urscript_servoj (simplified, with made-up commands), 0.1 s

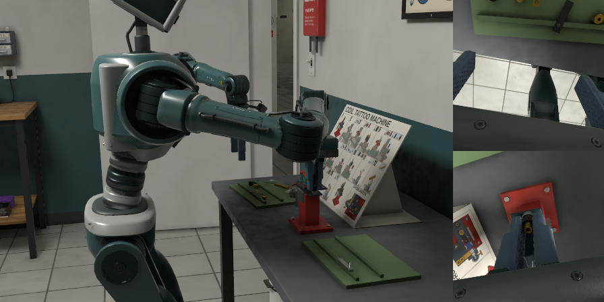R joints 77 35 -79 106 -100 96 -21, 435 -118 977, 1 -1 -100, -100 -1 -1, 11. L joints 103 70 -109 136 -91 82 -115, 314 252 989, -1 0 -100, -1 -100 0, 110. Torso joints 442. Base. Camera -25 -1442 1379, 17 96 -22, 98 -18 -3
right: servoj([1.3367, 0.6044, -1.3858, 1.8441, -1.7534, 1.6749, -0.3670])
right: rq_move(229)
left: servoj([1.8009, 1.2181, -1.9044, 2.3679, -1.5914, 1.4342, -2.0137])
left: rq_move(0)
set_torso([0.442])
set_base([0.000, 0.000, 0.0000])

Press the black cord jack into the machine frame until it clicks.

right: servoj([1.3379, 0.6047, -1.3842, 1.8442, -1.7505, 1.6762, -0.3667])
right: rq_move(255)
left: servoj([1.8012, 1.2187, -1.9043, 2.3687, -1.5917, 1.4344, -2.0133])
set_base([0.000, 0.000, -0.0001])
